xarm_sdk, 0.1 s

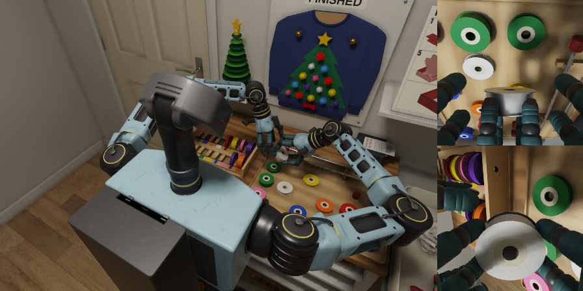R 501 -82 126, -2 71 -70, 2 -70 -71, 41, tips 19 -28 130, 19 29 131, -19 29 130, -19 -29 131. L 500 -46 148, 1 -39 -92, 100 3 0, 73, tips 19 45 131, 19 -45 131, -19 -45 131, -19 45 131. Base. Camera -216 -259 802, 63 40 -66, 51 -86 -4
right.set_servo_cartesian([501.2, -82.1, 125.7, -134.7, -0.1, 1.5])
right.set_gripper_position(309)
right.move_thumb(19.2, -28.0, 130.1)
right.move_index(18.6, 28.8, 130.6)
right.move_middle(-18.6, 29.2, 130.5)
right.move_ring(-18.6, -28.7, 130.7)
left.set_servo_cartesian([500.4, -45.8, 148.0, -179.9, 22.8, 91.6])
left.set_gripper_position(558)
left.move_thumb(18.6, 44.9, 131.3)
left.move_index(18.6, -44.7, 131.2)
left.move_middle(-18.6, -45.0, 131.0)
left.move_ring(-18.6, 44.7, 131.0)
base.move(0.0, 0.0, 0.0)

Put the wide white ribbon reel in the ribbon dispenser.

right.set_servo_cartesian([501.3, -82.1, 125.6, -134.7, -0.1, 1.5])
right.set_gripper_position(199)
right.move_thumb(18.7, -16.2, 127.4)
right.move_index(18.6, 10.3, 125.6)
right.move_middle(-18.6, 10.7, 125.5)
right.move_ring(-18.6, -10.1, 125.7)
left.set_servo_cartesian([499.6, -49.5, 137.4, -179.9, 22.8, 91.6])
left.set_gripper_position(491)
left.move_thumb(18.6, 40.9, 131.3)
left.move_index(18.6, -39.7, 131.2)
left.move_middle(-18.6, -40.0, 131.0)
left.move_ring(-18.6, 39.7, 131.1)
base.move(-0.1, -0.2, 0.0)
